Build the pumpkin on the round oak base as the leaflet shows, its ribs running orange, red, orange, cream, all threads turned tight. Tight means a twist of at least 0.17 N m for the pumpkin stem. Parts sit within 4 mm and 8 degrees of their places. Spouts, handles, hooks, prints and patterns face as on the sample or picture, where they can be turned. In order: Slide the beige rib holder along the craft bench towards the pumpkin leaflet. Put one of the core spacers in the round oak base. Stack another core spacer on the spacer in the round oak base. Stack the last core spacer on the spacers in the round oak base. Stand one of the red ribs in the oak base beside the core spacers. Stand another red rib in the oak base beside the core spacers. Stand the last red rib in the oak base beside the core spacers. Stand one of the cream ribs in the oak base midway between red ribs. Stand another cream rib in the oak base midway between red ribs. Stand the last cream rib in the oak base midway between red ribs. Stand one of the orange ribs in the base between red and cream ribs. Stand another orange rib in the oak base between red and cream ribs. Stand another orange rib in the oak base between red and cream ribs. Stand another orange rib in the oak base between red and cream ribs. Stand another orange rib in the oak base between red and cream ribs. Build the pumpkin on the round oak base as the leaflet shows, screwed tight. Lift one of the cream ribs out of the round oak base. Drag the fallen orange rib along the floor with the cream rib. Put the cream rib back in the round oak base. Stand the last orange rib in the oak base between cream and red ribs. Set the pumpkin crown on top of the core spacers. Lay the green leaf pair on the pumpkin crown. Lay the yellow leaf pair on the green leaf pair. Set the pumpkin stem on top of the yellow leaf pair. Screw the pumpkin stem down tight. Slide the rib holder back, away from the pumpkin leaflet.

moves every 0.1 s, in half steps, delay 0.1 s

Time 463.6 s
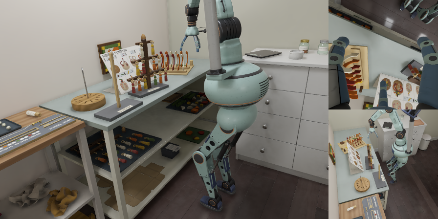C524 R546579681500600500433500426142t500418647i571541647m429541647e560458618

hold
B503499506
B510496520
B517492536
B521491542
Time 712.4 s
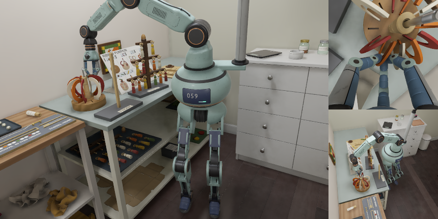C524 R388594601497598483412505546001t500489646i506504645m495505645e462493584

hold
hold
Rt500511494i488493492m512491491
Rt500503499i497498499m503498499
Rt500498500i501501500m499501500
Rt500497500i503502500m497502500
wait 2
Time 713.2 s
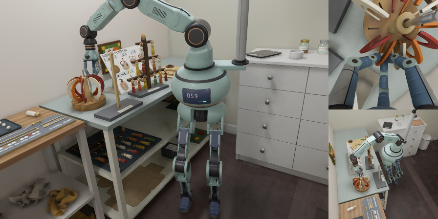C524 R388594601497598483412505546007t500486646i509506645m492506646e462493584

Rt500499500i501500500m499500500
Rt500499500i502500500m496501500
Ri503501501
Rm496501501
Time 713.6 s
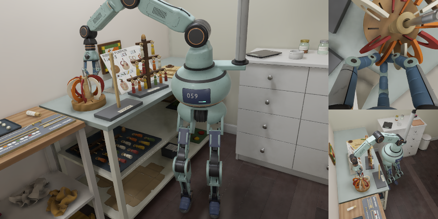C524 R388594601497598483412505546011t500485646i510507645m489507646e462493584

R502494500i503501502
R500480502
R503466504t500492500i508504500m493504500
R507452507i507504500m493504500
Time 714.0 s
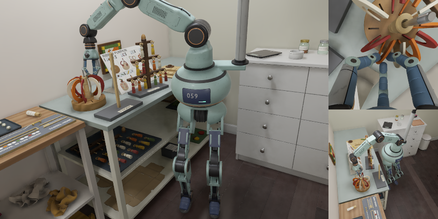C524 R389590601497598483412505546017t500483646i514508647m486508647e463491584

R518440511502500500500
R538432519506500499500
R556430526510502498500
R562442527510502498500
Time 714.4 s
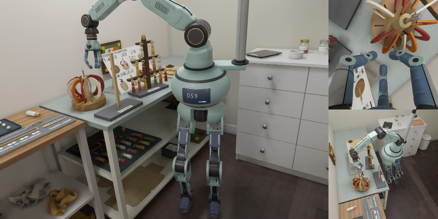C524 R396576605497599487412504547029t500477646i520511647m481511647e471480582

R555456522507500497500
R540472517506500497500
R527484511506500497500
R513492506
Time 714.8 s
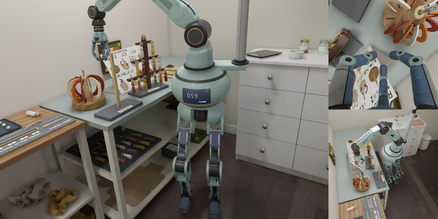C524 R406569609498600491412502548030t500477646i520511647m481512647e479472581

hold
hold
hold
B498501500
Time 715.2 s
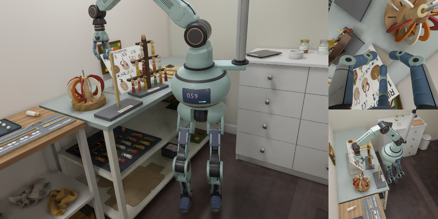C524 R406569610498600492412503547030t500477646i520511647m481512647e479472581

B491503500
B479507500
B466511500
B454515500
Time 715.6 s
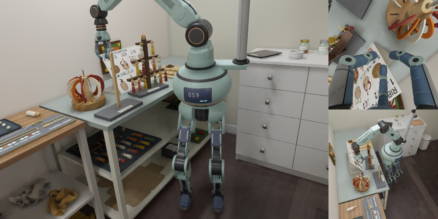C524 R409569614499600492412503547030t500477646i520511647m481512647e481472584

B446518500
B442519500
B443519500
B446518500
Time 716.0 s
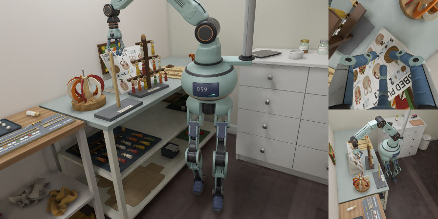C524 R426569638498600492412503547030t500477646i520511647m481512647e498472609

B452516500
B461513500
B473509500
B487504500
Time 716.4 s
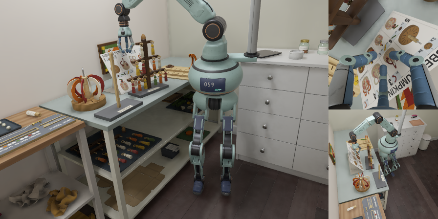C524 R436569653498600491412503547030t500477646i520511647m481512647e507472622

hold
hold
hold
hold
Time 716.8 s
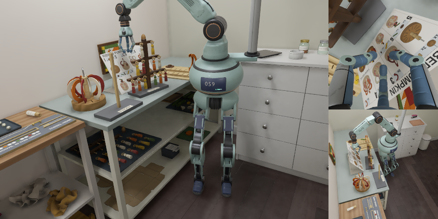C524 R436569653499600492412503547030t500477646i520511647m481512647e509472625

hold
hold
hold
R514500508
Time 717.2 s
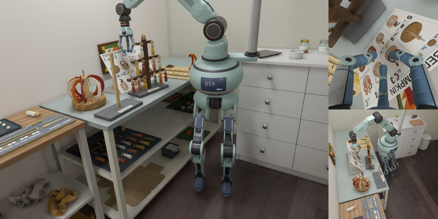C524 R436569653499600492412503547030t500477646i520511647m481512647e509472625

R530498521
R551496533498502502500
R568496544498504502500
R581496552498504502500
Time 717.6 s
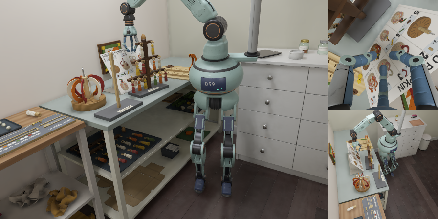C524 R444569658497600491412502548030t500477646i520511647m481512647e512469626

R588496556496502503500
R588496556498502502500
R590498556498504502500
R587498552
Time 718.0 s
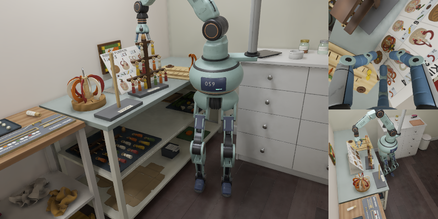C524 R463568670494599490414500550030t500477646i520511647m481512647e523463630

R590498556498502502500
R590500556
R590500556500502502500
R588500554500504500500
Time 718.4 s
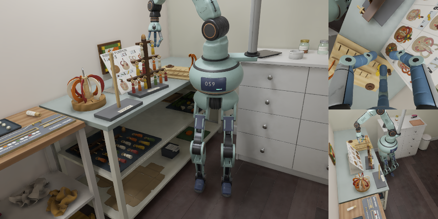C524 R483568682492599488414499552030t500477646i520511647m481512647e533459634

R590500554498504500500
R590502554
R590504554500502502500
R588504554
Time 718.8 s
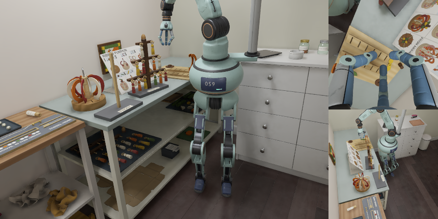C524 R505568696490599488416498554030t500477646i520512647m481512647e543457641

R590506554
R592508554500502500500
R590510554
R588516554
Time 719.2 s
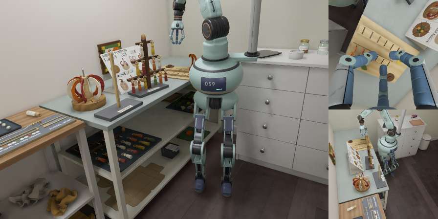C524 R524570707488599487416497555030t500477646i520512647m481512647e551458648

R585522551500500500500
R583532549
R576542545
R555550532
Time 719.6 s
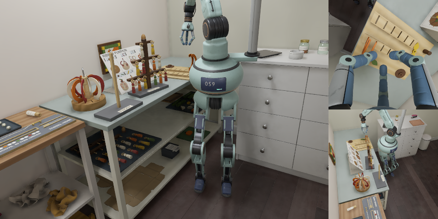C524 R542576718488598487416497555030t500477646i520512647m481512647e558462658

R536556520
R516548509
R502534502
R500518498500502500500
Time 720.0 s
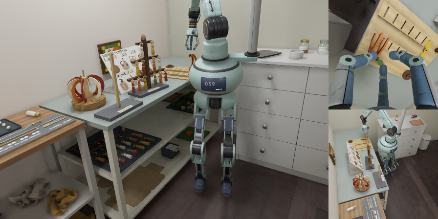C524 R547586721488598487416497555030t500477646i520512647m481512647e560466665

R500506498
R500500500500500500500
hold
R500502500
R500514500
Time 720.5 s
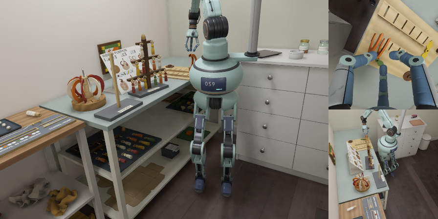C524 R547587721488598487417497555030t500477646i520512647m481512647e560467666

R500526498
R500534498502500502500
R498534498
R500532498t500499501
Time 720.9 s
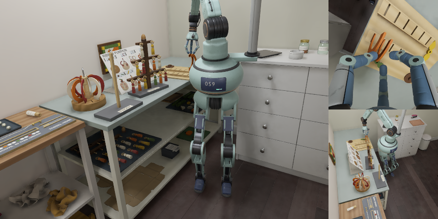C524 R547593721488598488417496555028t500480645i520512647m481512647e559469668

R498530498
R498512500500500500500
hold
R500500500
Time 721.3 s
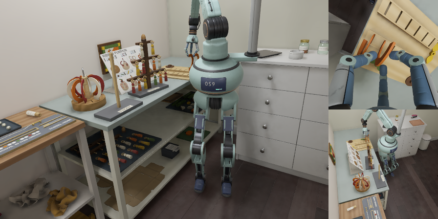C524 R547597720488598488416496555030t500477647i520512647m481512647e559471671

Rt500505500i496497500m504497500
R500500500
Rt500505500i496497500m504497500
Rt500505500i495498500m505497500
Rt500505500i495498500
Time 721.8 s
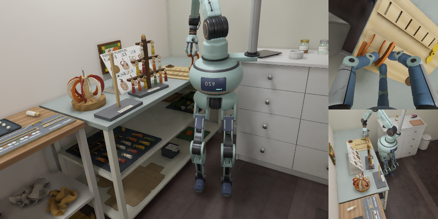C524 R547597720488598488416496555021t500482647i516509647m484509647e559471671

Rt500505500i495498500m505498500
Rt500505500i495497500m505497500
Rt500505500i495497500m505497500
Rt500500499i495497500m501499500
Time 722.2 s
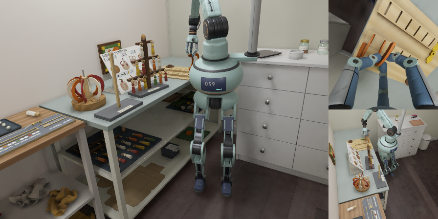C524 R547597720488598488416496555009t500488647i511507647m489506647e559471671

Rt500499499i494496499
Rt500503499i497498498m503498498
Rt500510496i491494493m511493494
Rt500517492i484490487m518489488
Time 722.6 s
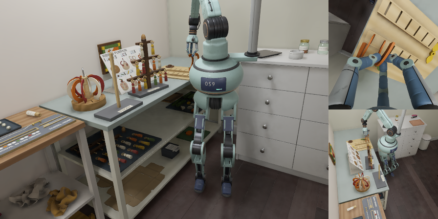C524 R547597720488598488416496555005t500487647i507505647m491506647e559471671

Rt500519489i480487484m521487484
Ri481487486m520487485
R500494500t500518490i482487486
R500486500
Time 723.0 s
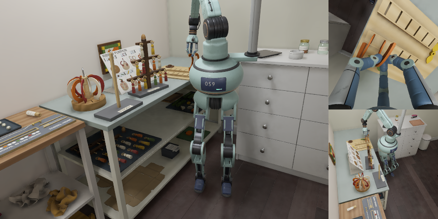C524 R547597720488598488416496555001t500490646i505505645m494505645e559471671

R502478500
R502472500
R502472500
R500480500
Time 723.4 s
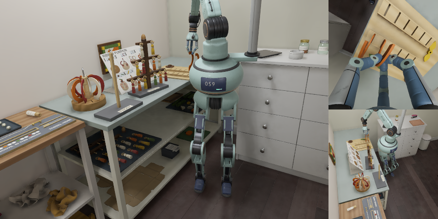C524 R547592720488598488417496555000t500489647i505505645m495505645e559469668

R500488500
hold
hold
hold
R498484498
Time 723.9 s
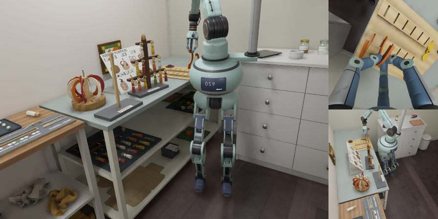C524 R547590720488598488417496555000t500489647i505505645m495505645e559467667

R493464493
R482444483
R471432475
R461426467498502500500
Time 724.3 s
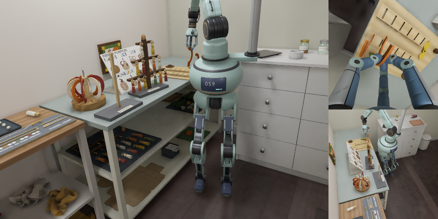C524 R544581718488599488417496555000t500489647i505505645m495504645e558462659

R456422462498504500500
R453420456498504500500
R450418451498504500500
R447418445498504500500
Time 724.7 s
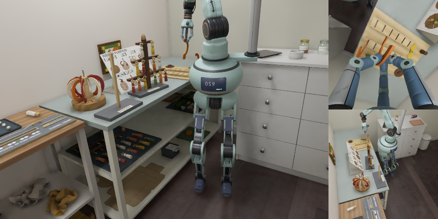C524 R536566710488598488418497557000t500489647i505504645m495504645e557456647

R448422443496506501500
R448426441496508499500
R447426437494508499500
R448428433494508501500
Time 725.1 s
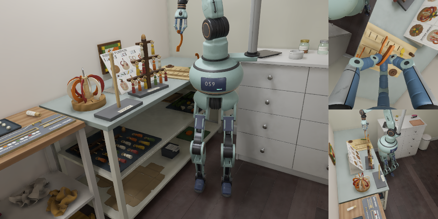C524 R523547696488598487421498561000t500489647i505504645m495504645e556450628

R452430430494510501500
R453434425494510499500
R453438424494510499500
R452440422492512500500
